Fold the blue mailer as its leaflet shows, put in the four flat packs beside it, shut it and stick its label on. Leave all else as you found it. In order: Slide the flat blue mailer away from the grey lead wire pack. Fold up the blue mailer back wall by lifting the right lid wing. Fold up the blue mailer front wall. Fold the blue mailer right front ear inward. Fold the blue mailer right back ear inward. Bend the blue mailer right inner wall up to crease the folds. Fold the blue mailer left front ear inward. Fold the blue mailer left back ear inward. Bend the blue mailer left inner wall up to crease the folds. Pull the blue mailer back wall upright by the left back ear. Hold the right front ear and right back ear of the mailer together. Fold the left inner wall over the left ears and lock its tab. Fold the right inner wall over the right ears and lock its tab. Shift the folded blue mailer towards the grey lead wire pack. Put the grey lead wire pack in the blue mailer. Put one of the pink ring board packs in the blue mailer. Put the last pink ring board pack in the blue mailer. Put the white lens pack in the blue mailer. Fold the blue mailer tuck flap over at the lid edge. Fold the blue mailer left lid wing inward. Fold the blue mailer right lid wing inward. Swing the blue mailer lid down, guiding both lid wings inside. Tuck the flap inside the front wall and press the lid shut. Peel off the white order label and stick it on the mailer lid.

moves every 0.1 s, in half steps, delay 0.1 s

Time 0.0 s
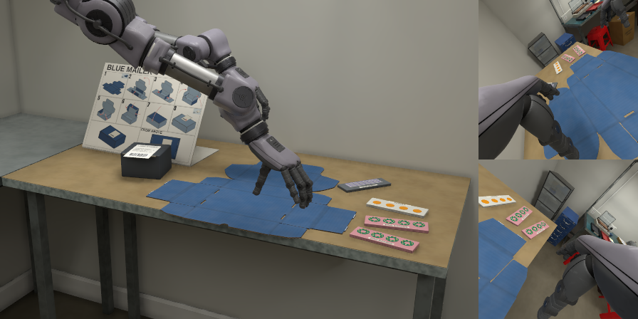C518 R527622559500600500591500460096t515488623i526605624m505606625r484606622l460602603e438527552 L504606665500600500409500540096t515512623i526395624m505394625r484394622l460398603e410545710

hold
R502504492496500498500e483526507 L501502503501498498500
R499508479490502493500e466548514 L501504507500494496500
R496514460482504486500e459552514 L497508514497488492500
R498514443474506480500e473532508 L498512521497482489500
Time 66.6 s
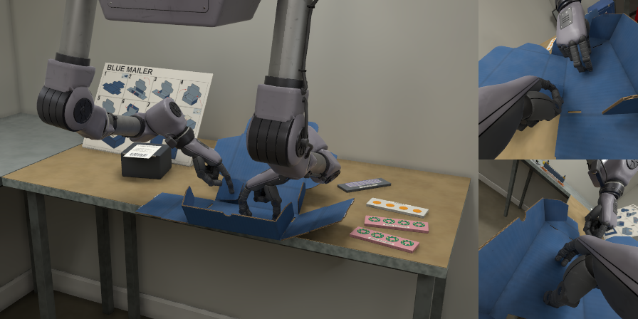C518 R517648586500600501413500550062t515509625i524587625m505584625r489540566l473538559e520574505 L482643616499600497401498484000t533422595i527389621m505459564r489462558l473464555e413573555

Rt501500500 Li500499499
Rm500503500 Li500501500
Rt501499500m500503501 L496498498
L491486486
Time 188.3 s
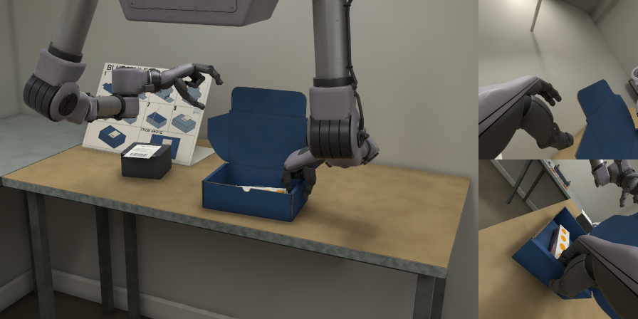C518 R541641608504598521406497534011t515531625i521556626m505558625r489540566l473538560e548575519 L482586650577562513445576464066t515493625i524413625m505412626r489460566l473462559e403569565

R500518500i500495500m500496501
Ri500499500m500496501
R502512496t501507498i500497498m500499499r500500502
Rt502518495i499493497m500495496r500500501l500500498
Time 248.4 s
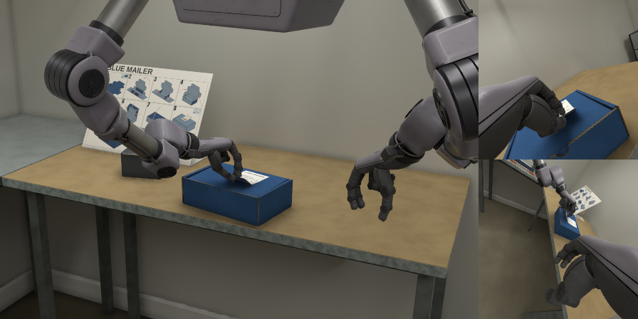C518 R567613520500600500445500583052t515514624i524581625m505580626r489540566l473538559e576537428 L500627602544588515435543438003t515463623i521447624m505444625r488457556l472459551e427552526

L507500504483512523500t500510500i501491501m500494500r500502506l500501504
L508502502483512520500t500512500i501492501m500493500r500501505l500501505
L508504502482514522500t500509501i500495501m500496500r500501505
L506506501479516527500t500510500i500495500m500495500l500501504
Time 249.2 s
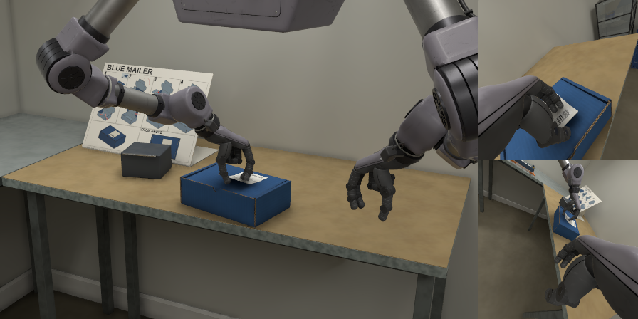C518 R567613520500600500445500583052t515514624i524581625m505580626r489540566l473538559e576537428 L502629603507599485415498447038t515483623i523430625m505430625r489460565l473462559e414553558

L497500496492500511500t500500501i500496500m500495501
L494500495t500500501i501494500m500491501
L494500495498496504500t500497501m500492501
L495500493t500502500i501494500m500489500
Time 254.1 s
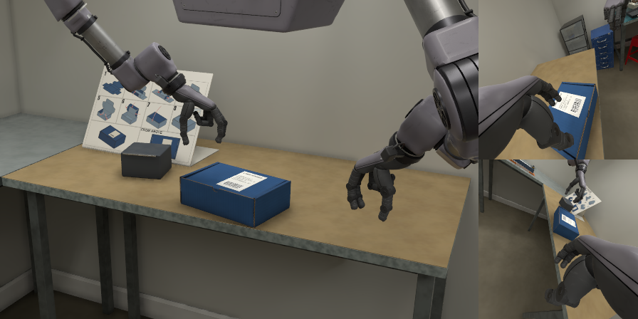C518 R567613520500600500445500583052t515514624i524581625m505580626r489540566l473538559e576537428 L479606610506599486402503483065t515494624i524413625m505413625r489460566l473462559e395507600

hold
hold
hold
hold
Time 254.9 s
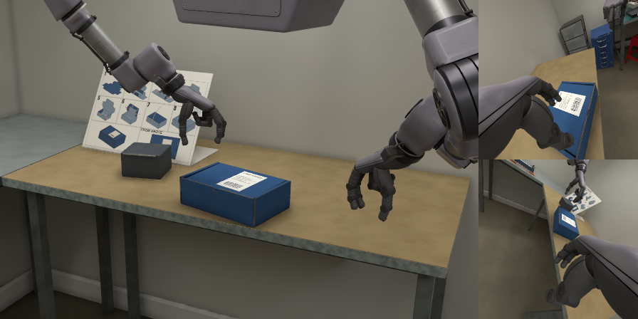C518 R567613520500600500445500583052t515514624i524581625m505580626r489540566l473538559e576537428 L479606609506599486402503483065t515494624i524413625m505413625r489460566l473462559e395507600

hold
hold
hold
hold
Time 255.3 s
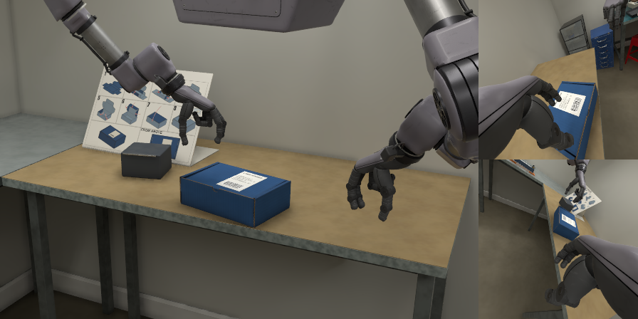C518 R567613520500600500445500583052t515514624i524581625m505580626r489540566l473538559e576537428 L479606609506599486402503483065t515494624i524413625m505413625r489460566l473462559e395507600

done
